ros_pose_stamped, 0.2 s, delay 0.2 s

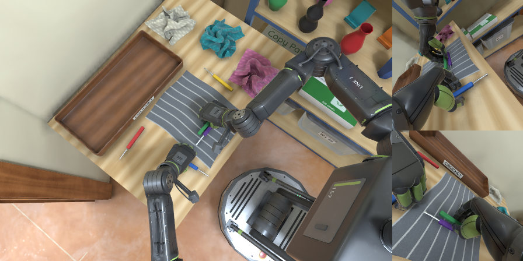R 488 -66 27, 1 0 -100, 100 -5 1, 9, tips 15 38 123, 21 61 125, 3 62 125, -13 60 122, -27 59 109. L 469 90 15, 0 0 -100, -6 100 0, 26, tips 15 -27 124, 21 -68 125, 4 -67 125, -12 -69 122, -27 -70 109. Base. Camera 375 176 933, 14 -21 -97, -81 -59 1
right_pose: {position: {x: 0.4883, y: -0.0662, z: 0.0270}, orientation: {x: 0.725, y: 0.689, z: 0.003, w: 0.003}}
right_gripper: {position: 0.0086}
right_thumb: {thumb_x: 0.0154, thumb_y: 0.0376, thumb_z: 0.1232}
right_index: {index_x: 0.0209, index_y: 0.0606, index_z: 0.1253}
right_middle: {middle_x: 0.0034, middle_y: 0.0617, middle_z: 0.1251}
right_ring: {ring_x: -0.0129, ring_y: 0.0604, ring_z: 0.1223}
right_little: {little_x: -0.0271, little_y: 0.0586, little_z: 0.1093}
left_pose: {position: {x: 0.4688, y: 0.0899, z: 0.0147}, orientation: {x: -0.031, y: 1.000, z: 0.001, w: 0.000}}
left_gripper: {position: 0.0257}
left_thumb: {thumb_x: 0.0148, thumb_y: -0.0267, thumb_z: 0.1243}
left_index: {index_x: 0.0210, index_y: -0.0678, index_z: 0.1252}
left_middle: {middle_x: 0.0040, middle_y: -0.0671, middle_z: 0.1250}
left_ring: {ring_x: -0.0124, ring_y: -0.0685, ring_z: 0.1219}
left_little: {little_x: -0.0274, little_y: -0.0704, little_z: 0.1092}
base: {forward: 0.0000, left: 0.0000, turn_left: 0.000}

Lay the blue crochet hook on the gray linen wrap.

right_pose: {position: {x: 0.4884, y: -0.0662, z: 0.0272}, orientation: {x: 0.725, y: 0.689, z: 0.003, w: 0.003}}
right_gripper: {position: 0.0134}
right_thumb: {thumb_x: 0.0152, thumb_y: 0.0339, thumb_z: 0.1234}
right_index: {index_x: 0.0211, index_y: 0.0637, index_z: 0.1252}
right_middle: {middle_x: 0.0034, middle_y: 0.0657, middle_z: 0.1251}
right_ring: {ring_x: -0.0129, ring_y: 0.0644, ring_z: 0.1224}
right_little: {little_x: -0.0271, little_y: 0.0627, little_z: 0.1093}
left_pose: {position: {x: 0.4687, y: 0.0901, z: 0.0136}, orientation: {x: -0.031, y: 1.000, z: 0.002, w: 0.000}}
left_gripper: {position: 0.0126}
left_thumb: {thumb_x: 0.0147, thumb_y: -0.0345, thumb_z: 0.1247}
left_index: {index_x: 0.0211, index_y: -0.0602, index_z: 0.1254}
left_middle: {middle_x: 0.0040, middle_y: -0.0593, middle_z: 0.1251}
left_ring: {ring_x: -0.0124, ring_y: -0.0583, ring_z: 0.1220}
left_little: {little_x: -0.0275, little_y: -0.0619, little_z: 0.1093}
base: {forward: 0.0000, left: -0.0002, turn_left: 0.000}
